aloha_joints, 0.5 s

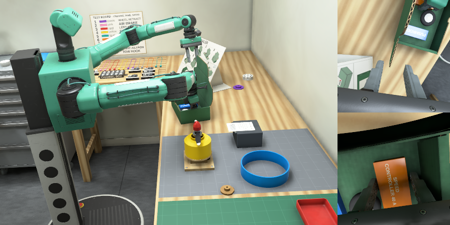R joints 94 10 -107 83 -92 72 -106, 635 26 17, 13 -1 -99, -1 -100 1, 57. L joints 101 40 -85 77 103 -94 -45, 693 248 244, 3 -20 -98, -99 -10 -1, 36. Torso joints 603. Base. Camera 250 -1497 809, 14 89 -44, 98 -19 -7
[1.755, 0.700, -1.481, 1.338, 1.800, -1.649, -0.793, 0.33, 1.635, 0.183, -1.864, 1.443, -1.608, 1.264, -1.859, 0.52, 0.603, 0.000, 0.000, 0.000]

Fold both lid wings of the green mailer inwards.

[1.755, 0.702, -1.480, 1.339, 1.800, -1.648, -0.793, 0.33, 1.656, 0.186, -1.850, 1.450, -1.591, 1.285, -1.861, 0.52, 0.603, 0.000, 0.000, 0.000]
